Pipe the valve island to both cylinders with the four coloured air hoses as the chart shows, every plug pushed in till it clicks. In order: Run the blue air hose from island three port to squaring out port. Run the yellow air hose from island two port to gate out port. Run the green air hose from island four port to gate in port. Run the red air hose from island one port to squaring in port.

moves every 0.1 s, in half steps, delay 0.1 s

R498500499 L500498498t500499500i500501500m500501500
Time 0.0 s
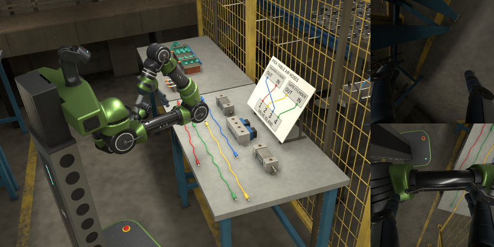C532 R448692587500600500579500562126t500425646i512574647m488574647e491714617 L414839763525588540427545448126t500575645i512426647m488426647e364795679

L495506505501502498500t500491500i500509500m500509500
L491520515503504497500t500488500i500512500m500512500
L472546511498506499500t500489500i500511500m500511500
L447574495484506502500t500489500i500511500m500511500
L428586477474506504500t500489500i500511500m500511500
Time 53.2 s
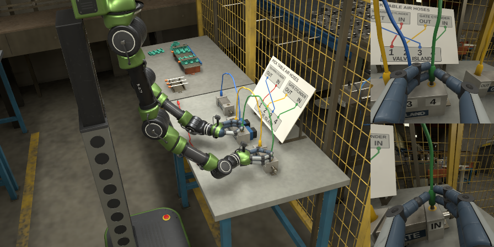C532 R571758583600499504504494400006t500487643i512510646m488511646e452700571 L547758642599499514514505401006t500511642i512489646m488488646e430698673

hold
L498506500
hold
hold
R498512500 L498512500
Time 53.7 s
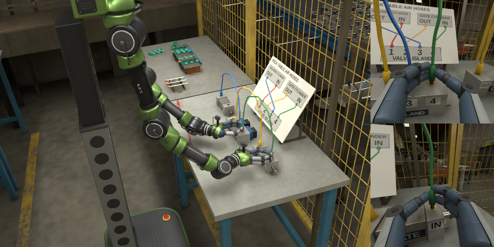C532 R571759583600498504504494400006t500487643i512510646m488511646e453700571 L547759642599498514514505401006t500511642i512489646m488488646e432698672

R498520500 L498520500
R498526500 L498528500
R498526500 L499528502
R498526500 L497528503
R498526500
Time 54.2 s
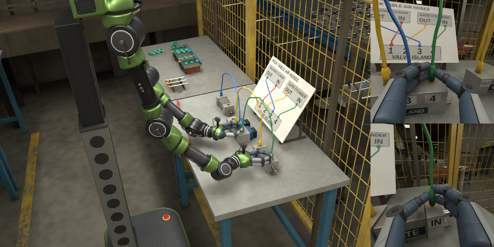C532 R571760583600497504504494400006t500488643i512510646m488511646e457699571 L547761642599497514514505401006t500511642i512489646m488488646e436697671

L500520502
hold
R500506500 L499508502
R500496500 L499498502
R500494500 L499496502
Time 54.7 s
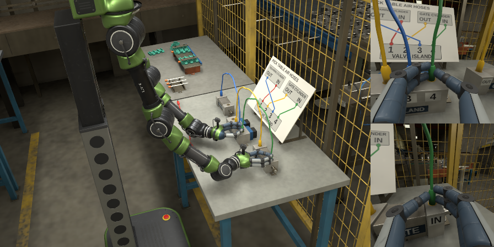C532 R571761583600498504504494400006t500488643i512510646m488511646e459699571 L547761642599497514514505401006t500511642i512489646m488488646e438696670

hold
hold
hold
hold
hold
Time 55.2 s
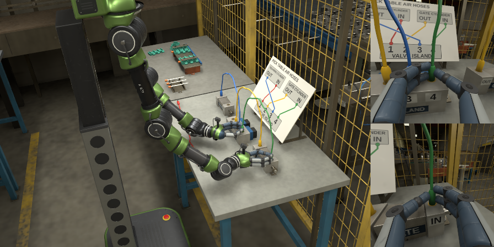C532 R571761583600499504504494400006t500487643i512510646m488511646e455700571 L547761642599499514514505401006t500511642i512489646m488488646e434698671

Rt500528484m500475487 Lt500475485m500525487
Rt500520490i500484492m500483491 Lt500482491i500517491m500517491
R498498500t500504498i500499498m500498497 Lt500498500i500502498m500503498
Rt500492502i500510501m500509500 Lt500510503i500491500m500492500
Rt500490503i500511501m500510501 Lt500512503i500490500m500491500
Rt500489503i500511501m500510501 Lt500512503i500489501m500490501
Rt500494501i500505500m500505500 Lt500505501i500495500m500489501
Rt500499500m500501500 Li500499500m500489501
